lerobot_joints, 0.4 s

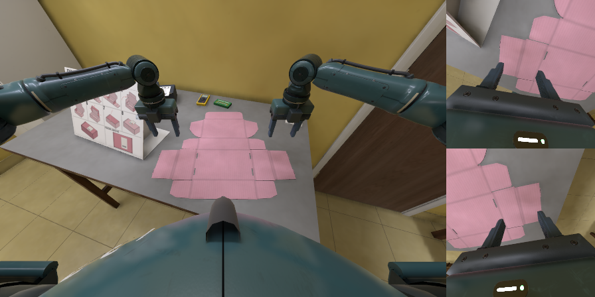R joints 90 42 -89 92 90 -92 50, 501 -207 988, -1 -1 -100, 0 -100 1, 68. L joints 91 41 -91 90 91 -90 49, 506 203 984, -1 0 -100, 0 -100 0, 68. Torso joints 414. Base. Head 0 48. Camera 108 0 1341, 67 0 -74, 0 -100 0
{"right_j1.pos": 90.2, "right_j2.pos": 42.0, "right_j3.pos": -89.0, "right_j4.pos": 91.9, "right_j5.pos": 90.2, "right_j6.pos": -91.8, "right_j7.pos": 50.2, "right_grip.pos": 62, "left_j1.pos": 90.9, "left_j2.pos": 41.1, "left_j3.pos": -90.7, "left_j4.pos": 90.4, "left_j5.pos": 91.1, "left_j6.pos": -89.9, "left_j7.pos": 49.1, "left_grip.pos": 62, "t1.pos": 414.3, "forward.pos": 0.0, "left.pos": 0.0, "turn_left.pos": 0.0, "pan.pos": 0.0, "tilt.pos": 47.9}

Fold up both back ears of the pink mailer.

{"right_j1.pos": 87.0, "right_j2.pos": 37.1, "right_j3.pos": -90.8, "right_j4.pos": 83.3, "right_j5.pos": 86.7, "right_j6.pos": -89.4, "right_j7.pos": 47.0, "right_grip.pos": 27, "left_j1.pos": 87.6, "left_j2.pos": 36.5, "left_j3.pos": -92.4, "left_j4.pos": 82.2, "left_j5.pos": 87.5, "left_j6.pos": -87.3, "left_j7.pos": 45.6, "left_grip.pos": 27, "t1.pos": 414.2, "forward.pos": 0.0, "left.pos": 0.1, "turn_left.pos": 0.0, "pan.pos": 0.0, "tilt.pos": 47.9}
